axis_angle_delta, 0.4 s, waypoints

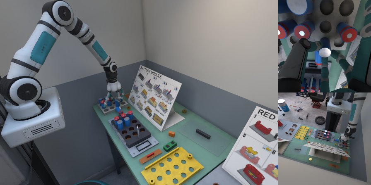R 502 221 73, 0 1 -100, 67 -74 -1, 26, tips 0 -20 147, 107 -35 134, 13 18 146, -12 17 147, -107 -35 134. Base. Camera 234 -721 656, 38 78 -49, 87 -48 -10

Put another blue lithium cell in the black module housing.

position: 0.1 0.0 1.1; gripper: 1.1; thumb: 0.0 1.9 -1.0; index: -1.0 0.3 0.7; middle: -1.0 -1.3 -0.8; ring: 1.0 -1.5 -0.9; little: 0.7 0.2 0.6
